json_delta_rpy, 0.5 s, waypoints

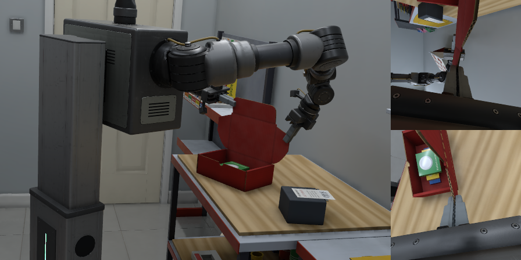R 618 -192 192, -2 47 -88, 100 3 -1, 2. L 608 63 269, 5 -98 -18, 99 3 13, 2. Base. Camera -795 -1184 599, 68 70 -23, 73 -68 8

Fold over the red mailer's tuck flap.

{"right": {"position": {"x": 0.3, "y": 1.1, "z": -0.9}, "rotation": {"roll": 0.0, "pitch": -0.2, "yaw": -0.1}, "grip": 0.00}, "left": {"position": {"x": -30.6, "y": 0.9, "z": -25.0}, "rotation": {"roll": 2.3, "pitch": -57.1, "yaw": -1.3}, "grip": 0.00}}
